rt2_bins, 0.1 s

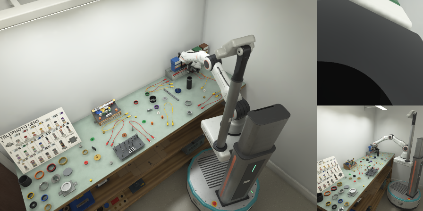R 830 -5 839, 16 7 -99, 20 -98 -3, 0, tips 25 53 155, 27 78 157, 9 64 89, -15 61 79, -31 59 72. Base. Camera -702 665 2110, 68 -14 -72, -26 -96 -7

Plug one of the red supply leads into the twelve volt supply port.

0 130 129 128 128 128 128 255 128 128 128 128 128 128 128 128 128 128 128 128 128 128 128 128 128 128
